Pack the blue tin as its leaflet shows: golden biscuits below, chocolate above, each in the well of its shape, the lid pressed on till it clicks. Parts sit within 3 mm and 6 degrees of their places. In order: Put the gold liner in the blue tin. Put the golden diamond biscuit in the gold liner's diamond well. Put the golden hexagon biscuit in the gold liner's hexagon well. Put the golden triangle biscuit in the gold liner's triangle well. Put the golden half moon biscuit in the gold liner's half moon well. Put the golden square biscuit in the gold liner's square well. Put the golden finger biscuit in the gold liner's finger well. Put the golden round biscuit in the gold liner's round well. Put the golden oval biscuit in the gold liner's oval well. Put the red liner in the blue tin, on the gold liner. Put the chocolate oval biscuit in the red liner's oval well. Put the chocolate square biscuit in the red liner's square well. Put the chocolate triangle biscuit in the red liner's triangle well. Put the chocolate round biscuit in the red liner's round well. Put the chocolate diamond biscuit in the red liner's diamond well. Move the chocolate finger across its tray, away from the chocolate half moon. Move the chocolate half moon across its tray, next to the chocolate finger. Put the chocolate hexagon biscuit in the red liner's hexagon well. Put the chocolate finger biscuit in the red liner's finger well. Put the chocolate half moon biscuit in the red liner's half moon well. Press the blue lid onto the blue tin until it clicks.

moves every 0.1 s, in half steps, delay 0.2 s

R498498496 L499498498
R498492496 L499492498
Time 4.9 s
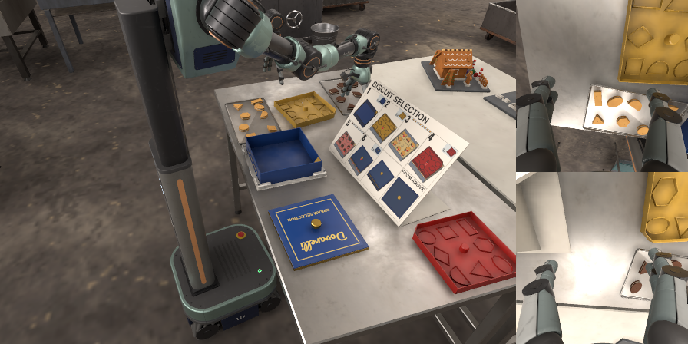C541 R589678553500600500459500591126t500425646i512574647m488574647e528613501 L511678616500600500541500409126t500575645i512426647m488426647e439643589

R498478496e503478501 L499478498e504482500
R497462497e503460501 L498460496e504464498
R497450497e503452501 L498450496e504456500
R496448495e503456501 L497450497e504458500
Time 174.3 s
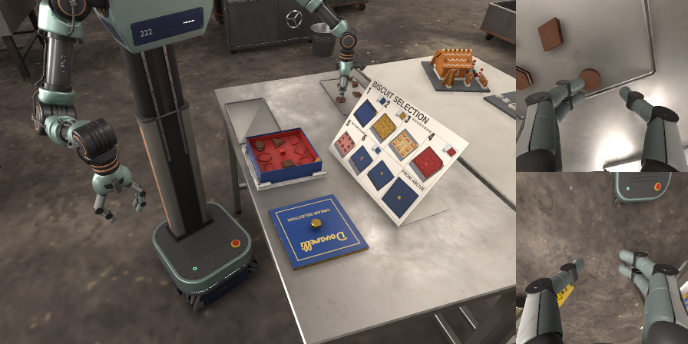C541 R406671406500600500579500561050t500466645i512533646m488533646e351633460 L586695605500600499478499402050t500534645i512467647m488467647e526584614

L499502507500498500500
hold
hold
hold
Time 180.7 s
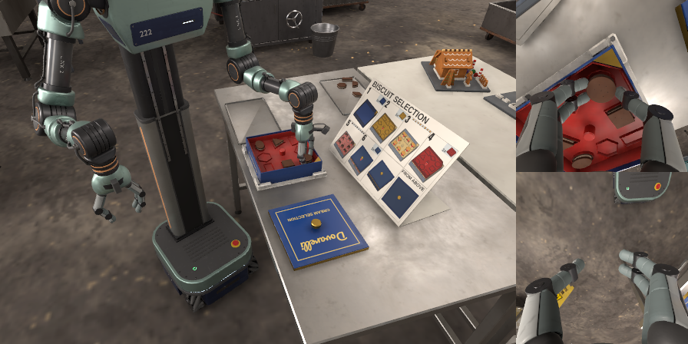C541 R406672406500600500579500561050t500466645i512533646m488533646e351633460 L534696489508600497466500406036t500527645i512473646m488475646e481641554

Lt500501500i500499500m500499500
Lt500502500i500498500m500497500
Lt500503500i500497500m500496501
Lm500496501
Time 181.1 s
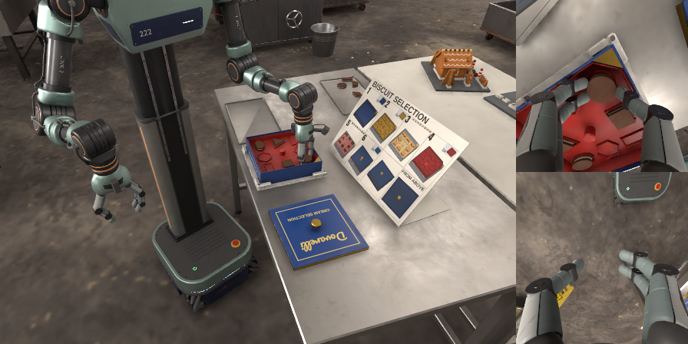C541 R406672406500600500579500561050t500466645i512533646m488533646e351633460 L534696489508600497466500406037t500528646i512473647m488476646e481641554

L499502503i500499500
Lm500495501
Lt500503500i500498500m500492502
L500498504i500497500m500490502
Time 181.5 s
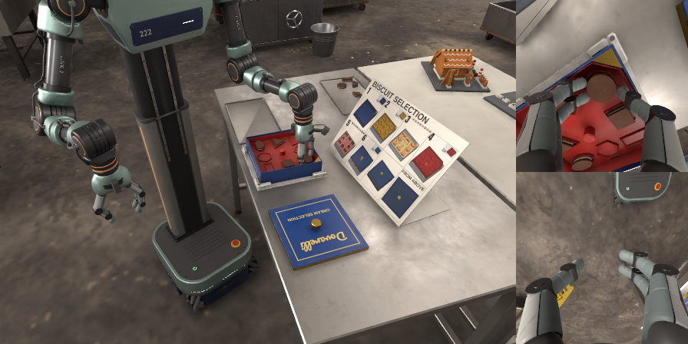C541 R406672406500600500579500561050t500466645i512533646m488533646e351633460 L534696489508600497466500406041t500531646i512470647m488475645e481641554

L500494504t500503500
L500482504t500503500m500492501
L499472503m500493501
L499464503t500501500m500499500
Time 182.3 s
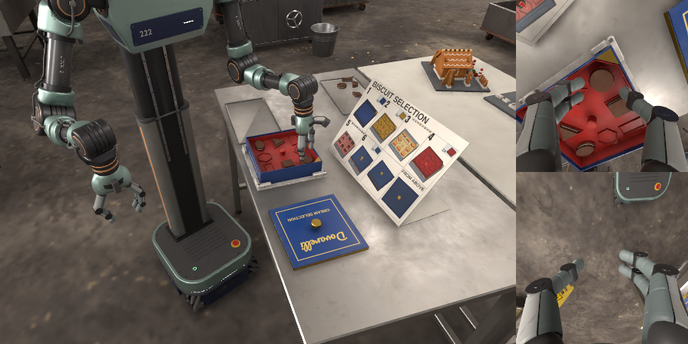C541 R406672406500600500579500561050t500466645i512533646m488533646e351633460 L534688490508600497466500406051t500534645i512467647m488465647e481641555

hold
hold
R499498503
hold
hold
L499500503
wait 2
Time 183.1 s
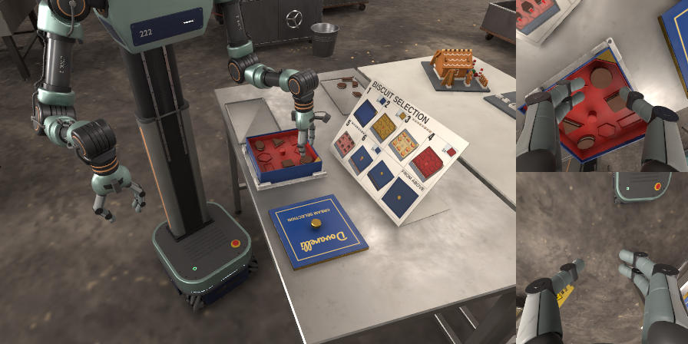C541 R406672406500600500579500561050t500466645i512533646m488533646e351633460 L534685490508600497466500406050t500534645i512467647m488466647e482641554

hold
B501504500
B505515500
L503500503 B509530500
B512542500
L515504509 B513545500
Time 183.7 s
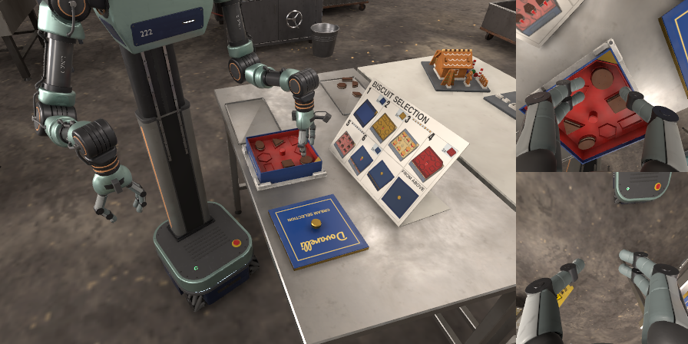C541 R407672407500600500579499561050t500466645i512533646m488533646e354633461 L535684490508600497466500406050t500534645i512467647m488466647e485641555

B512538501
B508526501
L482492494501500497500
hold
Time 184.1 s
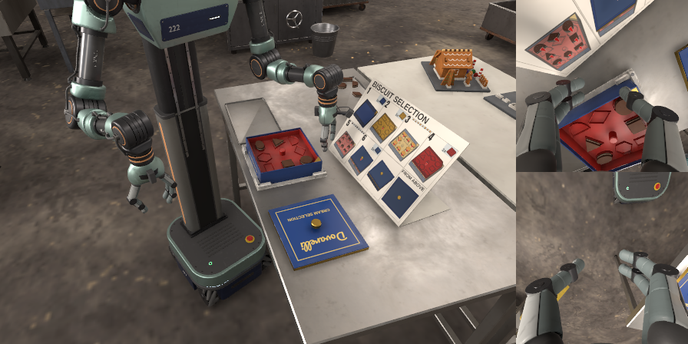C541 R428671415499600500579501561050t500466645i512533646m488533646e372633468 L556686498507600497466499406050t500534645i512467647m488466647e502641562

hold
hold
hold
hold
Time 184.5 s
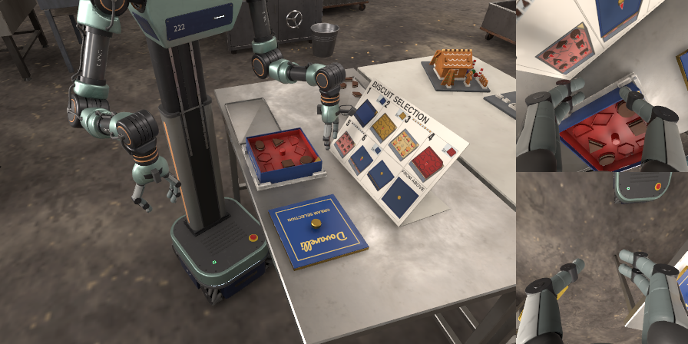C541 R427672414500600500579500561050t500466645i512533646m488533646e373632468 L555684498509600497466500406050t500534645i512467647m488466647e503641562

hold
hold
hold
hold
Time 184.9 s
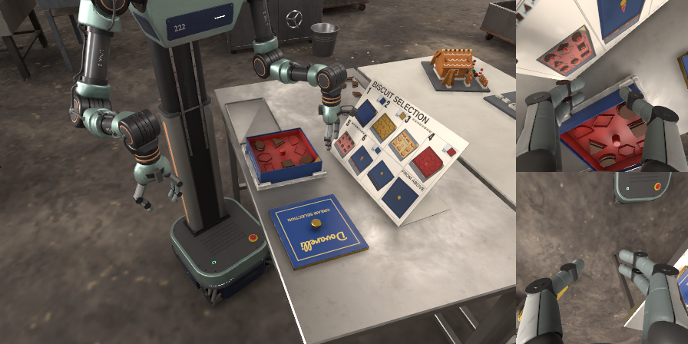C541 R429671415500600500579500561050t500466645i512533646m488533646e374633468 L557685499508600497466500406050t500534645i512467647m488466647e504641562

L489494526500504500500
L484492556500510500500
L483494585501514502500
L486496603503518501500t500496500i500504500m500505500
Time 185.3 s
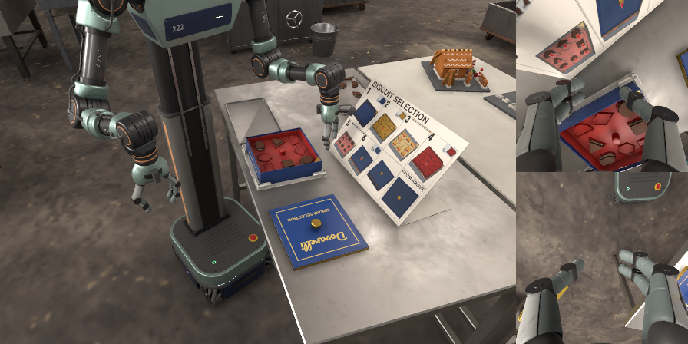C541 R428672414500600500579500561050t500466645i512533646m488533646e373633469 L555684500509600497465501406050t500534645i512467647m488466647e503641564

L496498610503522501500t500495500i500505500m500506500
L509500611503524501500t500498500i500501500m500501499
L526502604502524504500t500496499i500503499m500503499
L540506596502522504500t500499500i500501500m500501500
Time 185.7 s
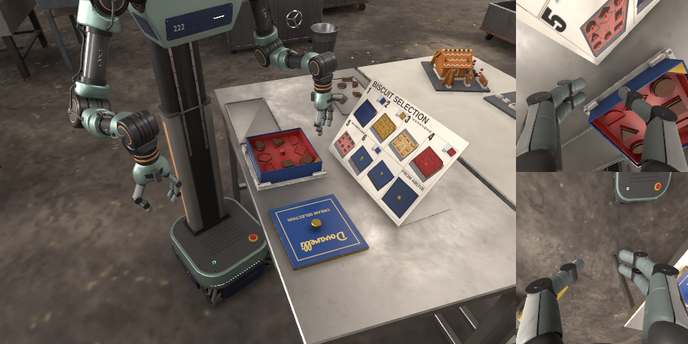C541 R428672415500600500579500561050t500466645i512533646m488533646e373633468 L552683521508600498452502412045t500532645i512470647m488470647e507638589

L553512593503522503500t500496500i500503500m500504500
L560516588503522501500t500495499i500504499m500505499
L567520583501522502500t500500501i500501500m500501500
L572522581501522502500t500502500i500499500m500499500
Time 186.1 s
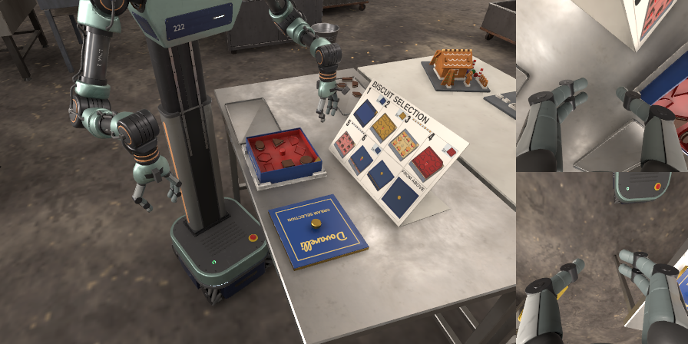C541 R429672415500600500579500561050t500466645i512533646m488533646e374633468 L560685542506600498438502422040t500529645i512472646m488472647e527616616

L575522577501522502500i500498501
L577520576502524499500t500501500
L577514576502524499500
L576508579501522502500
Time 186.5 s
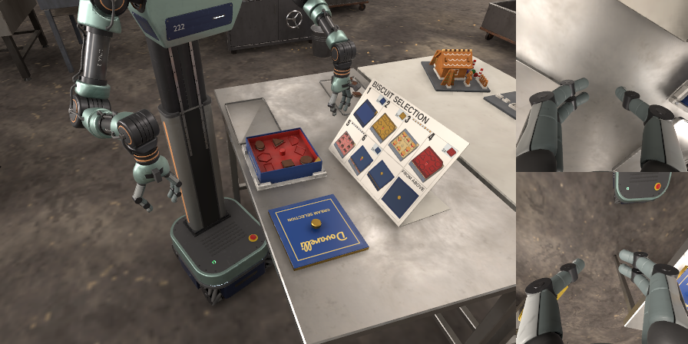C541 R429672415500600500579500561050t500466645i512533646m488533646e374633468 L576691560504600499425502434038t500529645i512473646m488473646e542594623

L574502580501522502500
L571498583502524499500
L563496589502524499500
L557496596503524501500
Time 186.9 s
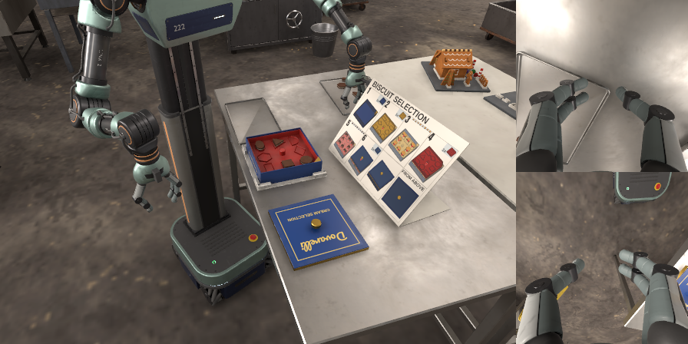C541 R429672415500600500579500561050t500466645i512533646m488533646e374633468 L593693577502600499415501447039t500529645i512472647m488473646e547586622

L543498599503526501500
L529500603501526502500
L515502600501522502500
L501506586502518499500
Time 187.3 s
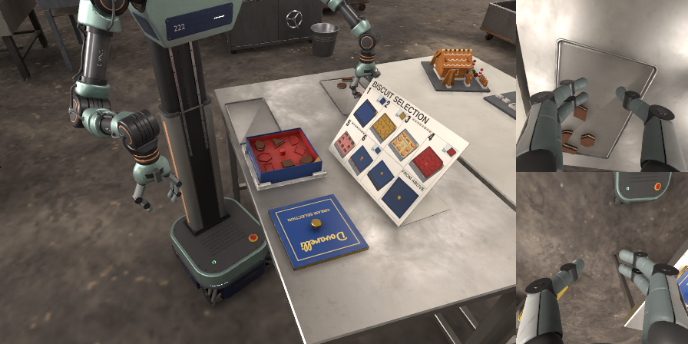C541 R429671415500600500579500561050t500466645i512533646m488533646e374633468 L606693596501600500407501464039t500529645i512472647m488473646e549584621

L494512565502514499500
L493514540500510500500
L493510520
hold
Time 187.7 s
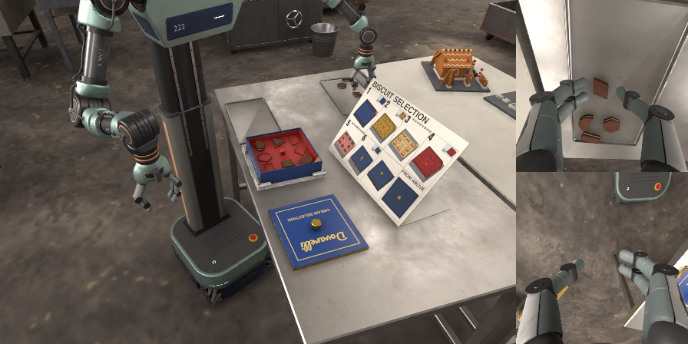C541 R429671415500600500579500561050t500466645i512533646m488533646e374633468 L608695615500600500403500477039t500529645i512472647m488473646e547585622

L497498499502500499500
L497498499
hold
L496500502
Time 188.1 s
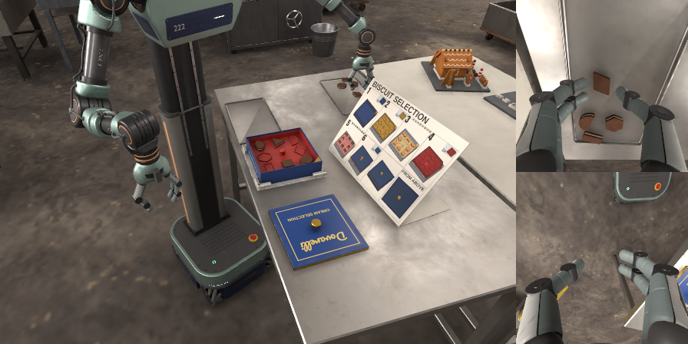C541 R429671415500600500579500561050t500466645i512533646m488533646e374633468 L607696618500600500402500479039t500529645i512472647m488473646e546587623

L498514501
L498528501
L498532501
L498526501500500500500
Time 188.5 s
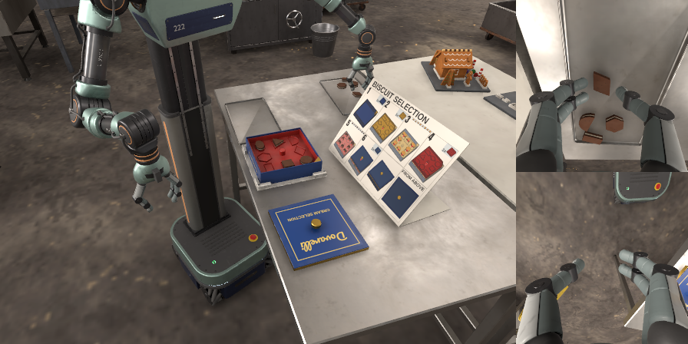C541 R429671415500600500579500561050t500466645i512533646m488533646e374633468 L607698618500600500402500479039t500529645i512472647m488473646e545590622

L497518499
L497510499t500497500i500504500m500503500
L498504501t500489500i500511500m500511500
L496500502t500497500i500503500m500502500
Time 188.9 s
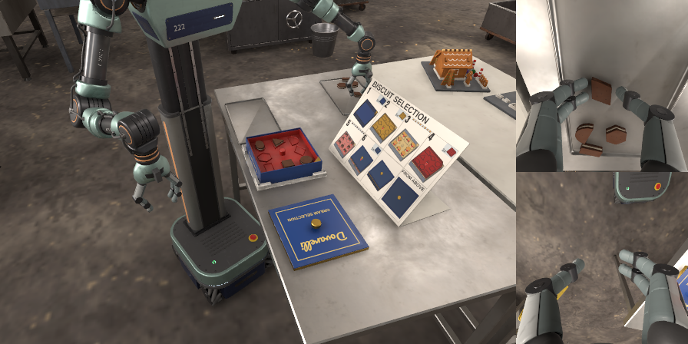C541 R429671415500600500579500561050t500466645i512533646m488533646e374633468 L607704618500600500402500479039t500529645i512472647m488473646e543599618

Lt500494499i500505499m500504499
Lt500495498i500504499m500503499
Lt500494498i500505499m500505499
Li500505499
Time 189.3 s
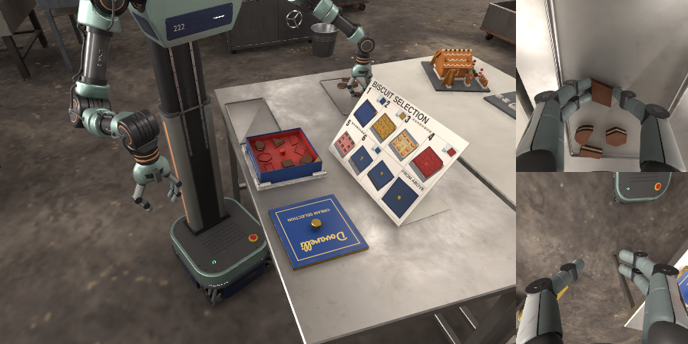C541 R429672415500600500579500561050t500466645i512533646m488533646e374633468 L607705618500600500402500479029t500523645i512477647m488477646e543600618

L498494501
L498488501
L499468498500502500500
L499448492500506500500
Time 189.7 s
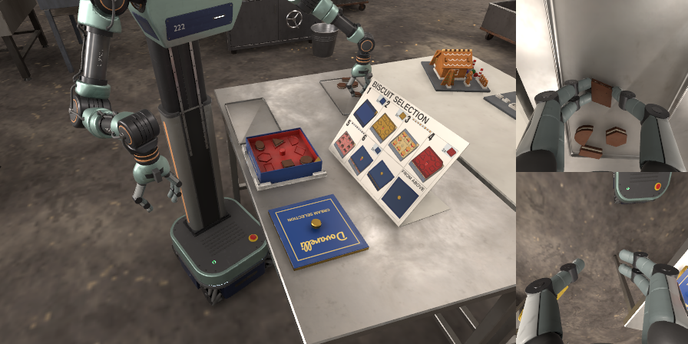C541 R429672415500600500579500561050t500466645i512533646m488533646e374633468 L607705618500600500402500479026t500522645i512478646m488479646e543599618

L495448463500526500500
L491460432500546500500
L484474414500560500500
L479486411500564500500
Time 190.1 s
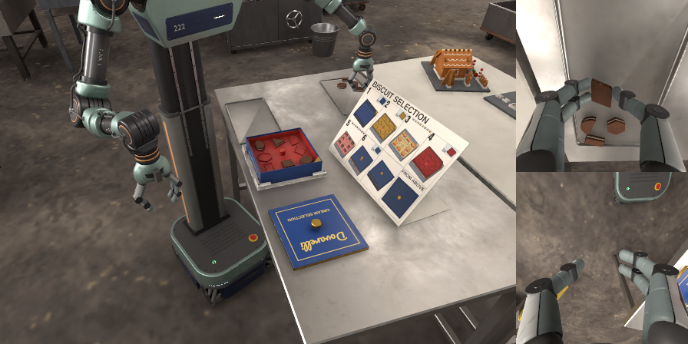C541 R429671415500600500579500561050t500466645i512533646m488533646e374633468 L607696614500600500401500487026t500522645i512478646m488479646e546588622

L475492413498568501500
L472496416498566501500
L465498419500566500500
L462498423500566500500
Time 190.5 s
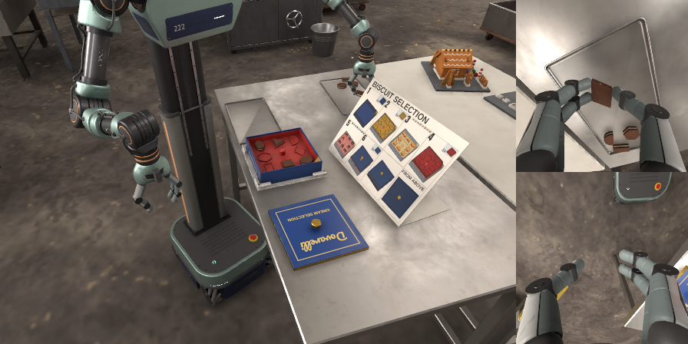C541 R429672415500600500579500561050t500466645i512533646m488533646e374633468 L604693595500600500406500534026t500522645i512478646m488479646e549583622

L458496424498568501500
L455496428498566501500
L450498432500566500500
L447498435500566500500
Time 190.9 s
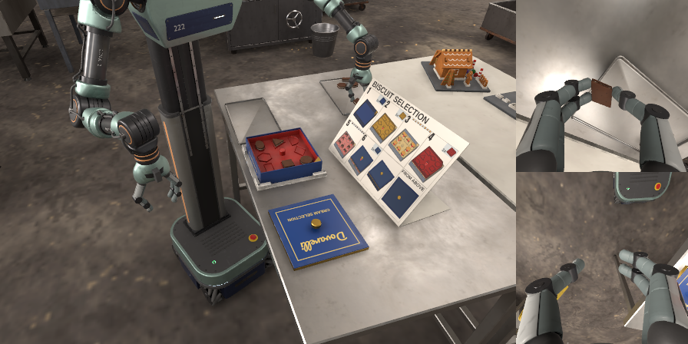C541 R429671415500600500579500561050t500466645i512533646m488533646e374633468 L596693578500600500434500576026t500522645i512478646m488479646e546589621

L445492436500566500500
L442488438500566500500
L440482438500566500500
L438480439498566501500
